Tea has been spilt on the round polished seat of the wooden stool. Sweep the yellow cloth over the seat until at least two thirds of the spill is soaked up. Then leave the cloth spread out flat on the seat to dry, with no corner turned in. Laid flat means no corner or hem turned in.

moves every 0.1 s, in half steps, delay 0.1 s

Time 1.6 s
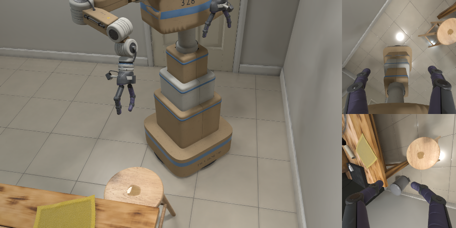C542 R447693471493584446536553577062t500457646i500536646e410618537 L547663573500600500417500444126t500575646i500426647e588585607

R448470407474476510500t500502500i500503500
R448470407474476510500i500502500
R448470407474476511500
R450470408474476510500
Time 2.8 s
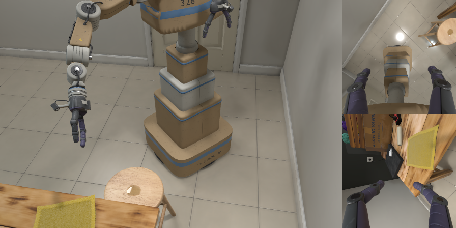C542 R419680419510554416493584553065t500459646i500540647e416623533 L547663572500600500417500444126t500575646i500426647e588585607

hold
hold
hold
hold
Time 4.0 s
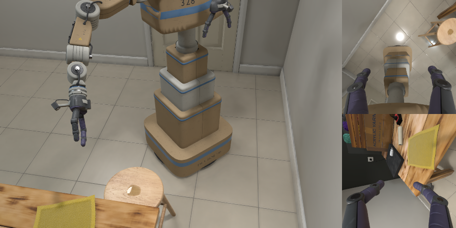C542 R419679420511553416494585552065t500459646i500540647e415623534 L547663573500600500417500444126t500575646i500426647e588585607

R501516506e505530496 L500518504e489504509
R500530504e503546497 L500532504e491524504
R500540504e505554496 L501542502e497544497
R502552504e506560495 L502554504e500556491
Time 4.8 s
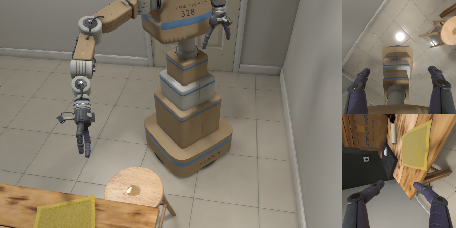C542 R420695420511553416493585553065t500459646i500541647e414639534 L547679572500600500417500444126t500575646i500426647e588598607

R501540506e505550496 L500544504e499552492
R502536504e505546496 L501538502e498546495
R502536504e505548496 L502538504e498546495
R502538504e505550496 L502540504e499552492
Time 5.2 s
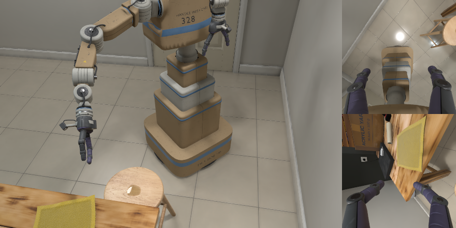C542 R419705420511553416493585553065t500459646i500540647e414651534 L547689572500600500417500444126t500575646i500426647e589610605

R502538505e505550496 L500540504e499552492
R502534504e505546496 L500536504e499548492
R500536504e505546496 L500540504e499550492
R500534504e505546496 L501540502e499550492
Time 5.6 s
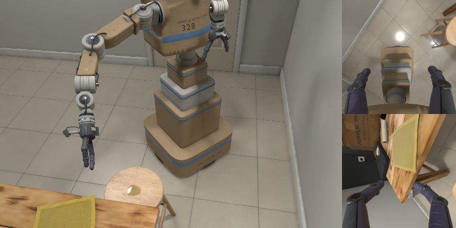C542 R420714420511553416493585553065t500459646i500540647e414660534 L547698573500600500417500444126t500575646i500426647e590620604

R502534504e503546497 L501540502e499546492
R500530504e503544497 L501536502501500502500e498542495
R502522504e501542497 L502528504e497538497
R502512504e501534497 L502518504e497526497
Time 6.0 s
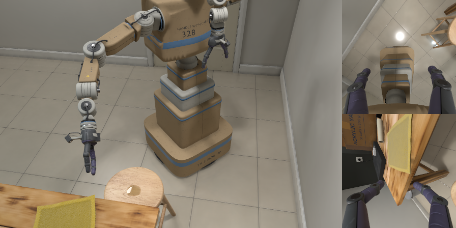C542 R419720420511553416493585553065t500459646i500541647e413667534 L547705572499600501417500444126t500575646i500426647e591627603

hold
L500498504500500500500
hold
hold
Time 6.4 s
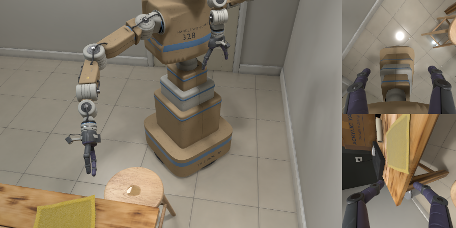C542 R419721420511553416493585553065t500459646i500541647e413670535 L547707573499600501417500444126t500575646i500426647e591630603

hold
R502494504 L501500502
Re505506496 L501504502e495508498
R500496504 L502506504e497512497
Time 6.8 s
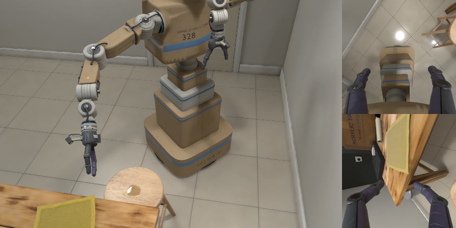C542 R420721420511553416493585552065t500459646i500540647e412670535 L547707572499600501417500444126t500575646i500426647e591631603

L502504504
hold
hold
hold
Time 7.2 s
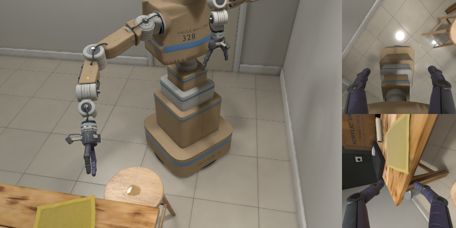C542 R419721420511553416493585552065t500459646i500540647e412671535 L548708572499600501417500444126t500575646i500426647e591632603

L538500516e532484517
L578498527e565468537
L599498535e576456553
R502494504 L600498537e570458559
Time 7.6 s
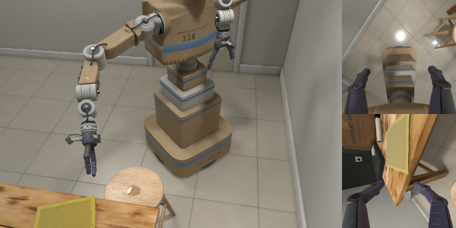C542 R420721420511553416493585553065t500459646i500541647e412671535 L560708576499600501417500444126t500575646i500426647e602626610

L597498536e567472556
L595498532
L597498531
L598498533
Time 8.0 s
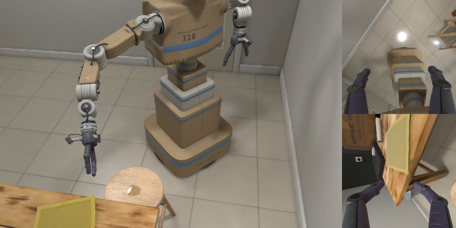C542 R419721420511553416493585553065t500459646i500541647e412671535 L577708582499600501417500444126t500575646i500426647e613623619

L599498535
L589498533e538490555
L555498521e514484536
hold
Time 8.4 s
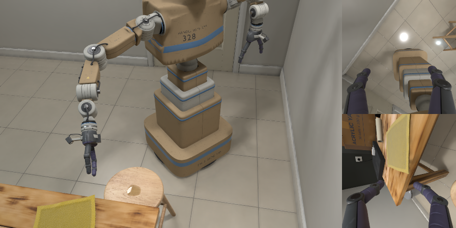C542 R420721420511553416493585552065t500459646i500540647e412671535 L597708588499600501417499444126t500575646i500426647e626622633

L503498503
hold
hold
L499500503
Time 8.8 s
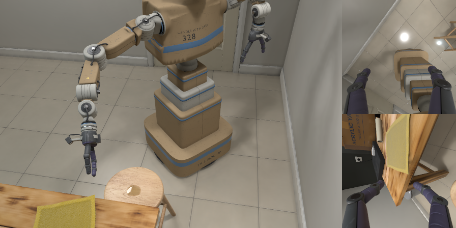C542 R420721420511553416493585553065t500459646i500540647e412671535 L597708588499600501417500444126t500575646i500426647e626621633

L499504503e502516490
L499510503e505524491
R502494504 L501514502e505528491
Re501514497 L501516502e505528491
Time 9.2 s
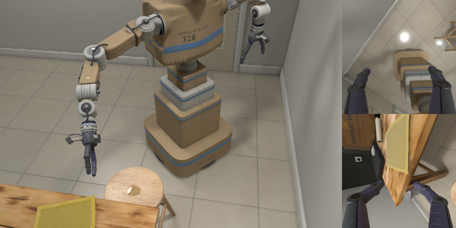C542 R420722420511553416493585553065t500459646i500541647e412672535 L597710588499600501417500444126t500575646i500426647e627625632

Re501516497 L500520504e507534490
Re501520497 L500526504e507540490
Re501524497 L501530502e506542489
Re501526497 L501532502e506544489
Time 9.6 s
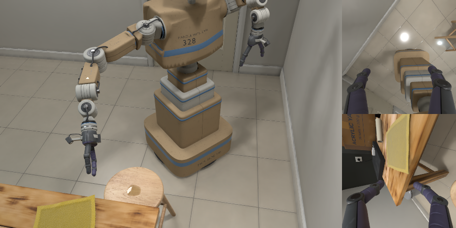C542 R420721420511553416493585553065t500459646i500541647e411675535 L597715588499600501417500444126t500575646i500426647e628631631

R499494503e501530497 L499534503e506548489
Re503532497 L500538504e506552489
Re502534495 L501540502e506552489
R502494504e504536494 L501542502e508556488
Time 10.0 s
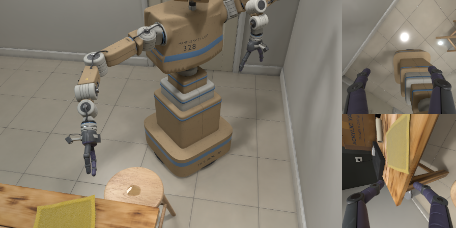C542 R419721420511553416493585553065t500459646i500541647e411680535 L597723588499600501417500444126t500575646i500426647e630640629

Re506538493 L499542503501500502500e508556488
Re507538490 L500544504e509558485
Re507534490 L502546504e509556485
Re509530490 L501544502e507554486
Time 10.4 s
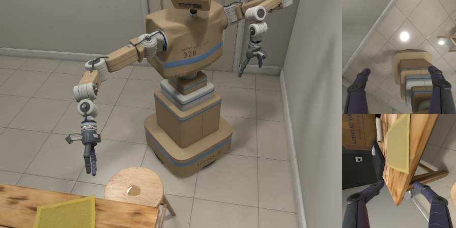C542 R420721420511553416493585553065t500459646i500541647e411689535 L597734588499600502417500444126t500575646i500426647e633655627

Re510534489 L501542502e505554487
Re511538486 L499542503e505556487
Re512538484 L499544503e507556486
Re514534483 L502540504e505550487
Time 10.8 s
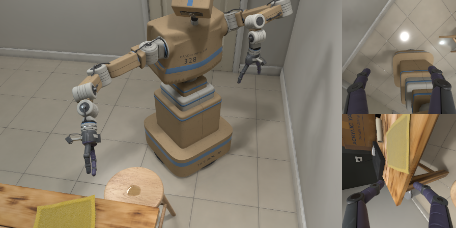C542 R420721420511553416493585552065t500459646i500541647e413696533 L597743588499600502417500444126t500575646i500426647e635666625

Re515530485 L502536504e504542489
Re515526485 L499532503e500534491
Re515526485 L499532503e500534491
R499498503e515526485 L499532503e500536491
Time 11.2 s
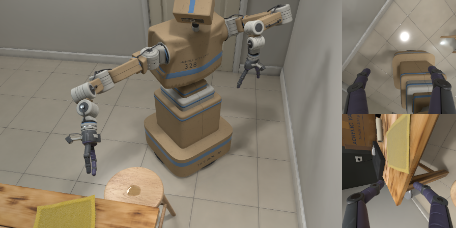C542 R420721420511553416493585552065t500459646i500541647e414700531 L597750588499600502417500444126t500575646i500426647e636672624

Re517526484 L501530502e501536493
Re520526480 L501528502e501536493
Re520524480 L501524502e501534493
Re517518484 L500520504e499530494
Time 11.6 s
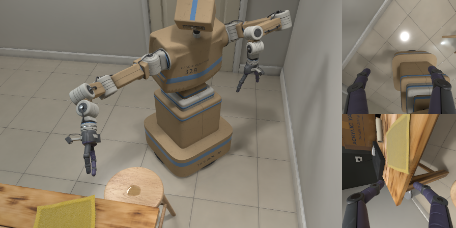C542 R419721420511553416493585553065t500459646i500541647e417706528 L597756588499600502417500444126t500575646i500426647e637679623

R502498504e514512487 L500518504e499524494
Re511508491 L501514502e499518494
L501510502499500498500
hold
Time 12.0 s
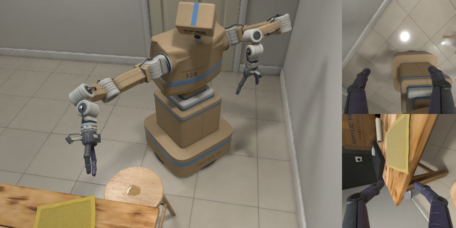C542 R420721420511553416493585553065t500459646i500541647e419709526 L597760588499600502417500444126t500575646i500426647e637684623

L499502503
hold
R501498502
hold
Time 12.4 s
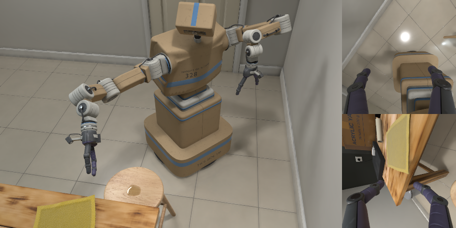C542 R420721420511553416493585553065t500459646i500541647e419709526 L597760588500600501417500444126t500575646i500426647e637684622

hold
R498524486
R494550468
R494562461
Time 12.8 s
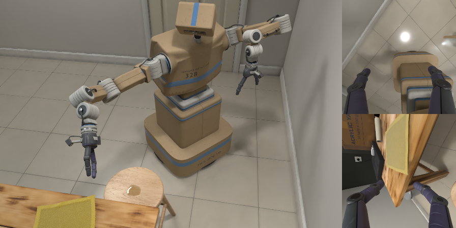C542 R419726417511553416493585553065t500459646i500541647e421710524 L597760588500600501417500444126t500575646i500426647e637684622

R493560466
R495552474
R497550477
R499546483
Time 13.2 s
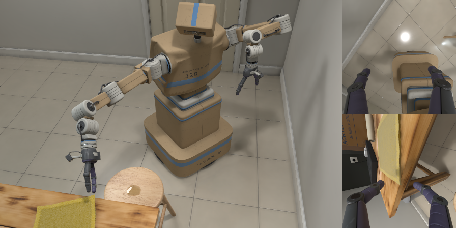C542 R418737411511553416493585553065t500459646i500541647e425711521 L597760588500600501417500444126t500575646i500426647e637684622

R499544487e551492471
R499534492e548490474
R501522497
R499510503
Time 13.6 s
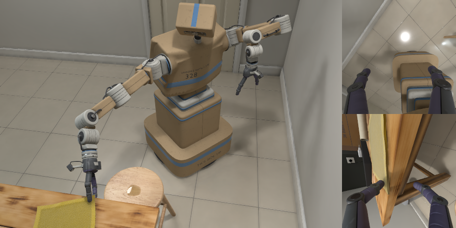C542 R417746407511553416493585552065t500459646i500541647e433710516 L597761588500600501417500444126t500575646i500426647e637685622

R506512504e496518500
R526520499504502498500e482540508
R529510500504510500500e467556519
R534498502503520501500t500508500e466558522
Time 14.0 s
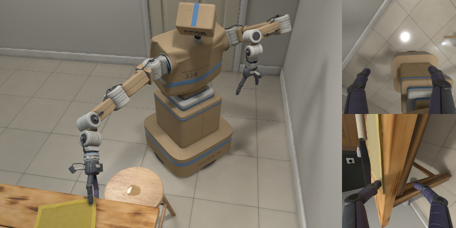C542 R420748406509553416495585553073t500450646i500541647e429717518 L597761588499600501417500444126t500575646i500426647e637685622

R547492501501528502500t500511500
R563494498500532500500t500512500
R573498496500534500500t500511499
R572500494501532502500t500510499
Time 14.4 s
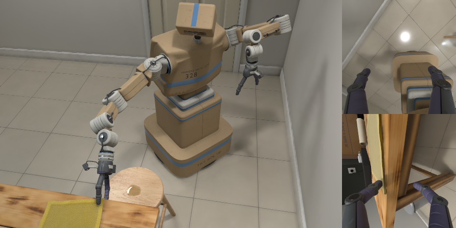C542 R431747405490552415507585552068t500456646i500541647e428724518 L597761588500600501417500444126t500575646i500426647e637685622

R571502492501530502500t500510499
R570502491503528501500
R568502490503526501500t500510500
R560502493503524501500
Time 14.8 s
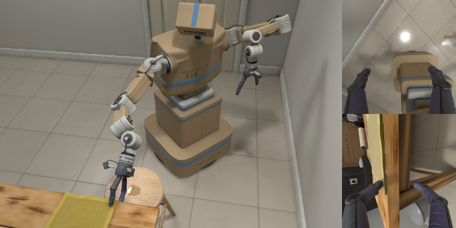C542 R443747403474553419517585550067t500457646i500541647e441725512 L597761588500600501417500444126t500575646i500426647e637684622

R550502495501520502500t500511500
R530498500
R514492502t500512499
R495484513
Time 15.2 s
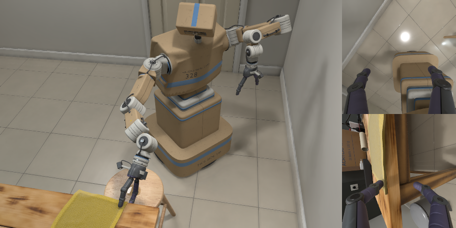C542 R450747402466552422521585548066t500458646i500541647e448725510 L597761588500600501417500444126t500575646i500426647e637684622

R478478525501496502500
R454478534498486505500
R435482531495476509500t500502500
R421490529492470512500t500495501
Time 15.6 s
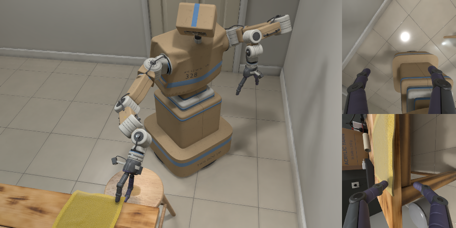C542 R442743406471550418513587548056t500468645i500541647e437726514 L597761588500600501417500444126t500575646i500426647e637684622

R411498527493468514500t500492501
R406500525493466514500t500492501
R403500524493466514500t500495500
R403500524492466512500
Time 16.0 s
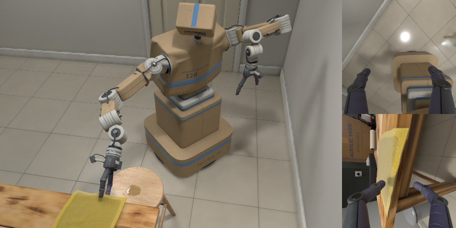C542 R426744410484544412496589545064t500460646i500541647e422724523 L597761588499600501417500444126t500575646i500426647e637684622

R407502522492468512500
R429498518494476511500
R469496509498488505500
R495496504
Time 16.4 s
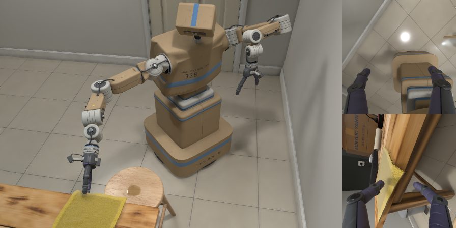C542 R410744413498540408480590539065t500459646i500541647e411717534 L597760588500600501417500444126t500575646i500426647e637685622

hold
hold
R493492494500494500500
R483486481498488501500
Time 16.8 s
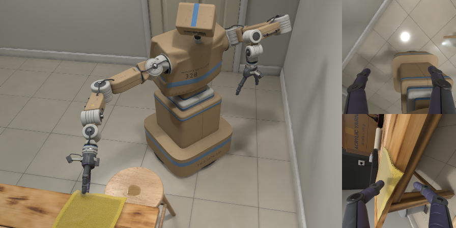C542 R410744413499540408480590540065t500459646i500541647e411717534 L597761588500600501417500444126t500575646i500426647e637685622

R483478477498488501500
R491470484500492500500
R498460495
R501456502
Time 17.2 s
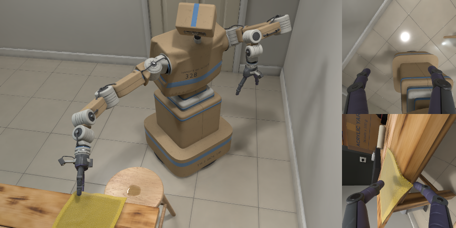C542 R407739409506540408477590537065t500459646i500541647e419719526 L597761588500600501417500444126t500575646i500426647e637685622

R501460508
R502462510
R502472510
hold
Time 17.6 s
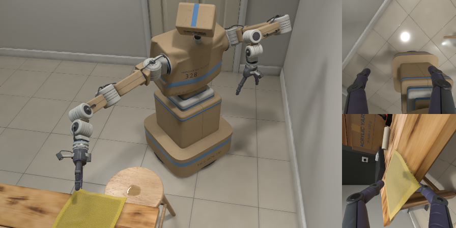C542 R407732410506540408477590538065t500459646i500541647e419717525 L597761588500600501417500444126t500575646i500426647e637685622

hold
hold
hold
Rt500502500i500498500
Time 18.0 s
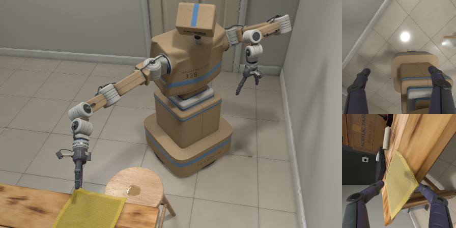C542 R407732410506540408477590538065t500459646i500541647e419716525 L597761588500600501417500444126t500575646i500426647e637685622

R501498502t500505500i500495500
R501500502
R502502504t500505500i500495500
R500504504t500505500i500495500
